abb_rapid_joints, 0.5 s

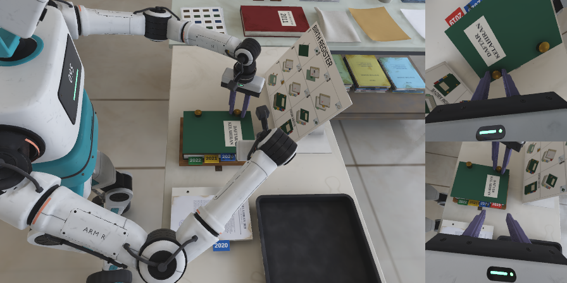R joints 65 31 -50 77 -96 89 -44, 569 -113 961, 7 49 -87, 99 -14 0, 60. L joints 75 14 -73 55 -110 93 -82, 593 124 872, 0 1 -100, -85 52 0, 33. Torso joints 370. Base. Camera 346 -534 1656, 14 56 -81, 98 -18 5
T_ROB_R: MoveAbsJ [65.4,30.7,-49.7,77.3,-96.3,88.7,-44.2], vmax, fine, tool0;
T_ROB_R: g_MoveTo 60.3;
T_ROB_L: MoveAbsJ [75.3,13.8,-72.8,55.5,-109.8,93.0,-82.4], vmax, fine, tool0;
T_ROB_L: g_MoveTo 33.3;
Set_torso [370.4];
Set_base [0.0,0.0,0.0];

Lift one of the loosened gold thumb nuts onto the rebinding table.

T_ROB_L: MoveAbsJ [75.1,14.4,-72.6,56.1,-109.8,92.7,-82.3], vmax, fine, tool0;
T_ROB_L: g_MoveTo 19.1;
